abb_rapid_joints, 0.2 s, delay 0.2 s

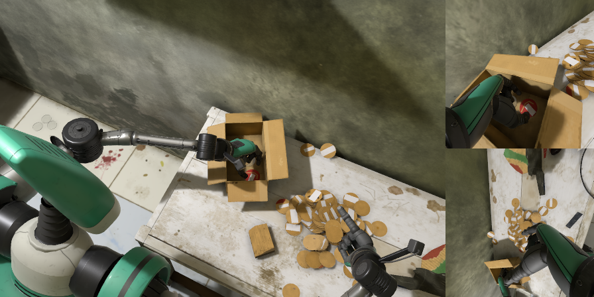R joints 24 64 52 90 86 -101 109, 528 -558 831, 68 67 -29, 7 -46 -89, 72, tips 15 -12 123, 15 106 124, 6 44 74, -10 40 66, -21 39 60. L joints 110 -9 -89 61 55 -53 69, 646 -254 634, -9 -31 -95, -96 28 0, 28, tips 15 -17 124, 15 -76 125, 6 -44 74, -10 -40 66, -21 -39 59. Torso joints 15. Camera 75 -478 1868, 42 24 -88, 45 -89 -2
T_ROB_R: MoveAbsJ [23.6,64.4,52.4,90.1,86.2,-101.0,109.3], vmax, fine, tool0;
T_ROB_R: g_MoveTo 71.9;
T_ROB_R: Set_thumb [15.1,-12.3,123.0];
T_ROB_R: Set_index [15.3,105.6,123.8];
T_ROB_R: Set_middle [6.1,43.7,74.0];
T_ROB_R: Set_ring [-9.7,39.8,66.3];
T_ROB_R: Set_little [-21.4,39.0,59.9];
T_ROB_L: MoveAbsJ [109.7,-8.9,-89.3,61.1,55.3,-53.3,69.4], vmax, fine, tool0;
T_ROB_L: g_MoveTo 27.5;
T_ROB_L: Set_thumb [14.8,-17.3,123.9];
T_ROB_L: Set_index [15.1,-76.2,125.3];
T_ROB_L: Set_middle [6.3,-43.5,74.4];
T_ROB_L: Set_ring [-10.3,-39.8,65.6];
T_ROB_L: Set_little [-21.4,-38.9,59.5];
Set_torso [14.7];

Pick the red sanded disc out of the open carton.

T_ROB_R: g_MoveTo 71.6;
T_ROB_R: Set_thumb [14.9,-12.0,123.1];
T_ROB_R: Set_index [15.6,105.6,124.2];
T_ROB_R: Set_middle [6.1,43.7,73.9];
T_ROB_R: Set_ring [-9.8,39.9,66.1];
T_ROB_R: Set_little [-21.3,39.0,59.8];
T_ROB_L: MoveAbsJ [110.4,-10.2,-91.0,61.6,54.1,-54.7,75.4], vmax, fine, tool0;
T_ROB_L: Set_thumb [14.9,-17.1,123.9];
T_ROB_L: Set_index [15.1,-76.3,125.3];
T_ROB_L: Set_middle [6.3,-43.6,73.9];
T_ROB_L: Set_ring [-10.4,-39.8,65.6];
T_ROB_L: Set_little [-20.9,-38.9,59.5];
